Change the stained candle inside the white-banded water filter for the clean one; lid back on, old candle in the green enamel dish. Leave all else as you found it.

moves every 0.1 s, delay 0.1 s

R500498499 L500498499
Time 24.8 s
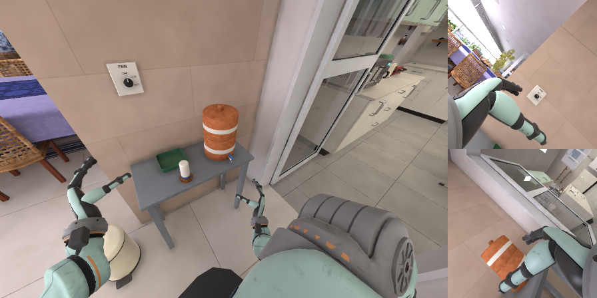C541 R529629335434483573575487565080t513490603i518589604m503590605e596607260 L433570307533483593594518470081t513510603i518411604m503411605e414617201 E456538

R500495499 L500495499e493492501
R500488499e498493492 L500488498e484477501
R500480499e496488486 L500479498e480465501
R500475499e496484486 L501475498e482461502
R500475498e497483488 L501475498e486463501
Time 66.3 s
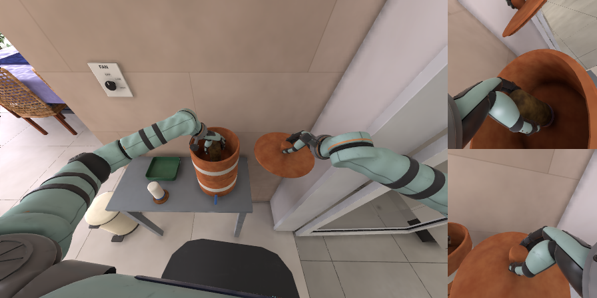C550 R553594331449582525545500589027t513519605i517560605m502557605e624569254 L489621352498600500403498477058t512496605i518426606m504425605e411581302 E507547

L500497499499554499500
L501497498499551499500t500498500i500502500m500503500
L501497498500533499500t500492500i500508500m500508500
L500497498500512499500t500489500i500511500m500512500
Lt500498500i500504500m500504500
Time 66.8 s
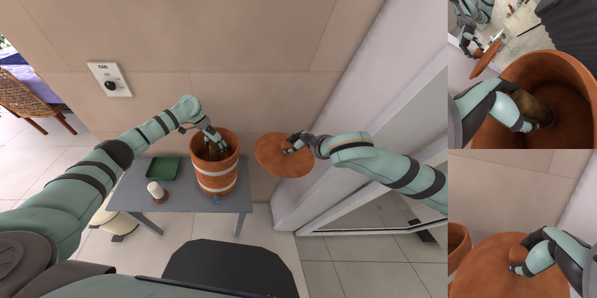C550 R553594331449582525545500589027t513519605i517560605m502557605e623569254 L489620352500600500411500545049t512492605i518431606m504430605e423577308 E507547

L498498498500497500500t501489499i500505500m500501500
L498498498500478500500t502472494i499515497m500505498
L499498499500457501500t505458485i499526493m500512496
L499498498500447500500t505459485i499526492m500513496
L499498498501446499500t505457483i499530491m501517496e472507484
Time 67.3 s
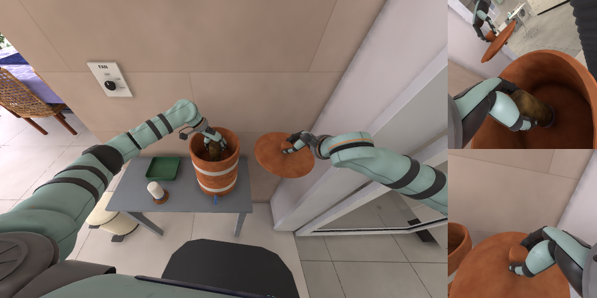C550 R553594331449582525545500589027t513519605i517560605m502557605e624569254 L489620352499600499400499503042t512488604i518433605m503433604e417579305 E507547

L499498498501446499500i499531490m501517496
L500498498501446500500i499530490
L500498498500446500500t505462486i498527492m500516496
L499498498500446499500t505466489i497523494m500514497e517515500
L499498498501446500500t506471491i497520495m500512497
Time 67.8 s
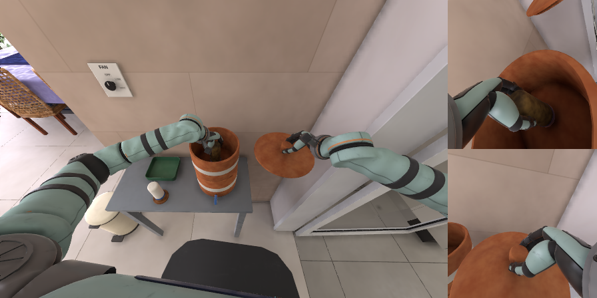C550 R553594331449582525545500589027t513519605i517560605m502557605e624569254 L489621352500600499445499416041t511487604i520434605m503433605e408582300 E507547

L499498498501445501500t505474493i498518496m500511497
L499498498501445501500t504476495i498517497m501510498
L499498498501448501500t502476494i499518496
L500498498501457501500t502472493i499521496m501511498
L500498498500466501500t502469491i499522495
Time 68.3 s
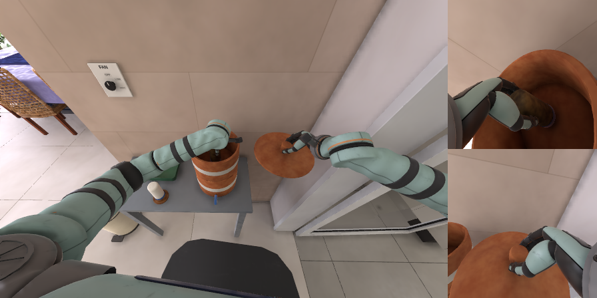C550 R553594331449582525545500589027t513519605i517560605m502557605e623569254 L489620352501600500540499409042t514488604i518433605m504434605e428592301 E507547

L500496499500470501500t503464489i499525494m500514497
L500497498500476501500t504463487i499526493m500514496e555524474
L499498497500487501500
Lt505465489i498523494m501513496
Lt503467490i498522494m501512497
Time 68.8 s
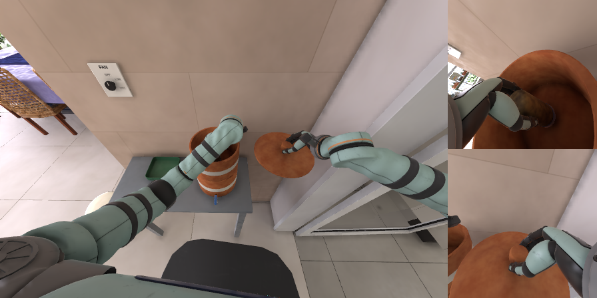C550 R553594331449582525545500589027t513519605i517560605m502557605e623569254 L489620352501600500574499433042t513488604i519434605m503434605e451602291 E507547

Lt503469491i498521495m501511497
Rt502523493 L499498497500500501500t502480496i499513498m500507498
Lt500496500i500502500m500501500
Lt500501500i500499500m500499500e504501498
L499498497500500500500t500501500i500499500m500499500
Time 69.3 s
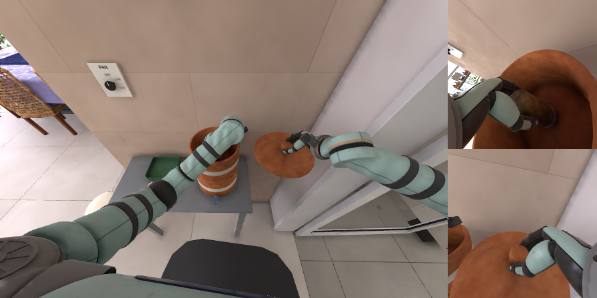C550 R553594331449582525545500589027t512519605i517560605m502557605e623569254 L489620352500600500574500433044t513489605i519432606m503433605e452603291 E507547

L499498498500508500500t500502500i500499500m500499500
L499497499500529500500t499502500i500499500m500498500
L498498498500547500500t499508500i500494500m500493500e429476525
L497499498499553499500i499493500m500491500
L498499498499555499500t500504500i499495500m500495500
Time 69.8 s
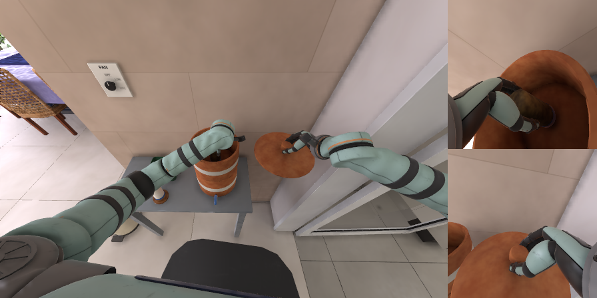C550 R553594331449582525545500589027t512519605i517560605m502557605e624569254 L489621352499600500524501403058t513496605i519425606m503425606e428595298 E507547

L499498498499555499500i499500500m500500499
L499497499499555499500t500499500m500503500
L499497499499555499500m500502500
L498497499499554499500
L498497500500554498500
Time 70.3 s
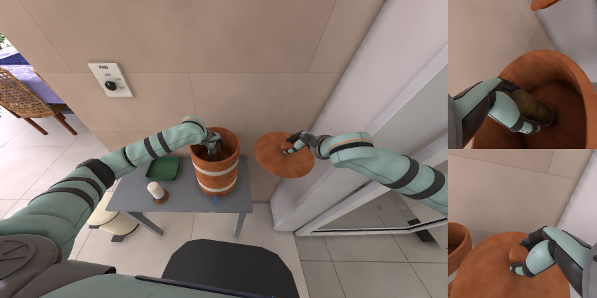C550 R553594331449582525545500589027t512519605i517560605m502557605e624569254 L489621352498600499436498423058t513496605i518425606m503426605e411586299 E507547

L499497500500554498500e505492507
L499498500499554498500
L500497500499554499500
L500497499500555499500
L500497498500547499500t500496500i500503500m500504500
